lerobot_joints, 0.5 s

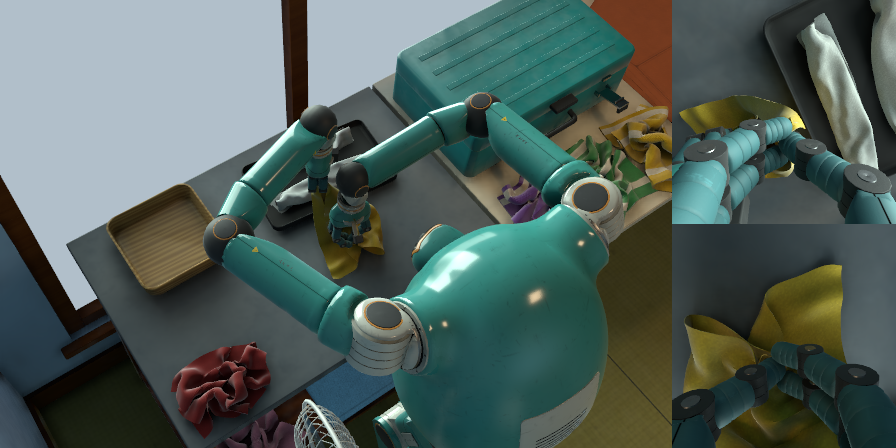R joints 89 22 -83 93 80 -79 15, 390 58 837, 1 1 -100, 28 96 2, 0, tips 0 -8 144, 12 0 146, -12 2 145. L joints 88 45 -65 97 -96 91 39, 486 80 958, 8 -4 -100, 86 -51 9, 0, tips 0 5 146, 12 -3 147, -12 -4 147. Torso joints 475. Base. Camera -393 620 2466, 43 -29 -85, -53 -85 2
{"right_j1.pos": 89.4, "right_j2.pos": 22.5, "right_j3.pos": -82.7, "right_j4.pos": 92.7, "right_j5.pos": 79.7, "right_j6.pos": -79.0, "right_j7.pos": 15.3, "right_grip.pos": 0, "right_thumb_x.pos": 0.0, "right_thumb_y.pos": -7.7, "right_thumb_z.pos": 144.0, "right_index_x.pos": 11.5, "right_index_y.pos": -0.5, "right_index_z.pos": 146.0, "right_middle_x.pos": -11.5, "right_middle_y.pos": 1.8, "right_middle_z.pos": 145.3, "left_j1.pos": 87.8, "left_j2.pos": 44.8, "left_j3.pos": -65.0, "left_j4.pos": 96.9, "left_j5.pos": -96.1, "left_j6.pos": 90.8, "left_j7.pos": 38.7, "left_grip.pos": 0, "left_thumb_x.pos": 0.0, "left_thumb_y.pos": 5.2, "left_thumb_z.pos": 146.1, "left_index_x.pos": 11.5, "left_index_y.pos": -2.7, "left_index_z.pos": 146.7, "left_middle_x.pos": -11.5, "left_middle_y.pos": -3.6, "left_middle_z.pos": 147.5, "t1.pos": 474.9, "forward.pos": 0.0, "left.pos": 0.0, "turn_left.pos": 0.0}

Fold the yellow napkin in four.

{"right_j1.pos": 90.5, "right_j2.pos": 28.5, "right_j3.pos": -81.0, "right_j4.pos": 101.5, "right_j5.pos": 81.6, "right_j6.pos": -80.1, "right_j7.pos": 8.1, "right_grip.pos": 0, "right_thumb_x.pos": 0.0, "right_thumb_y.pos": 14.8, "right_thumb_z.pos": 130.5, "right_index_x.pos": 11.5, "right_index_y.pos": -19.8, "right_index_z.pos": 134.6, "right_middle_x.pos": -11.5, "right_middle_y.pos": -15.2, "right_middle_z.pos": 135.7, "left_j1.pos": 87.8, "left_j2.pos": 44.8, "left_j3.pos": -65.0, "left_j4.pos": 96.8, "left_j5.pos": -96.1, "left_j6.pos": 90.8, "left_j7.pos": 38.7, "left_grip.pos": 0, "left_thumb_x.pos": 0.0, "left_thumb_y.pos": -21.6, "left_thumb_z.pos": 129.5, "left_index_x.pos": 11.5, "left_index_y.pos": 18.2, "left_index_z.pos": 135.2, "left_middle_x.pos": -11.5, "left_middle_y.pos": 19.5, "left_middle_z.pos": 134.8, "t1.pos": 474.9, "forward.pos": -0.1, "left.pos": -0.1, "turn_left.pos": 0.0}
